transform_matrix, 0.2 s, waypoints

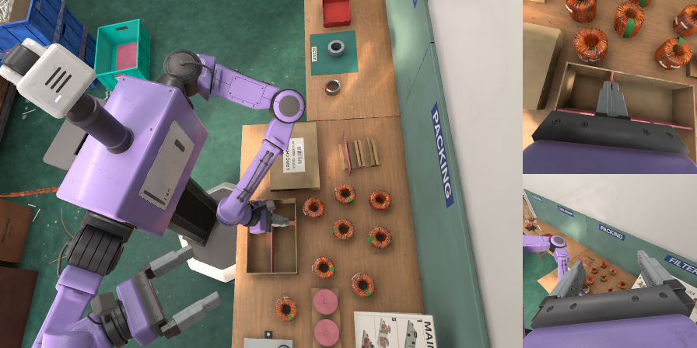R 377 -206 581, 58 76 -29, 81 -51 29, 94. L 391 17 56, 61 22 -76, 34 -94 0, 2. Base. Camera 582 -177 1165, -26 27 -92, 92 35 -16
right matrix: -0.071 0.811 0.580 0.377 0.403 -0.509 0.761 -0.206 0.913 0.287 -0.291 0.581; gripper: 0.094
left matrix: 0.717 0.344 0.606 0.391 0.261 -0.939 0.224 0.017 0.646 -0.002 -0.763 0.056; gripper: 0.002
base: 0.000 0.000 0.000

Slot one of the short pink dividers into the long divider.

right matrix: -0.071 0.811 0.580 0.377 0.402 -0.509 0.761 -0.206 0.913 0.288 -0.290 0.581
left matrix: 0.718 0.343 0.606 0.391 0.261 -0.939 0.222 0.017 0.645 -0.001 -0.764 0.050; gripper: 0.000
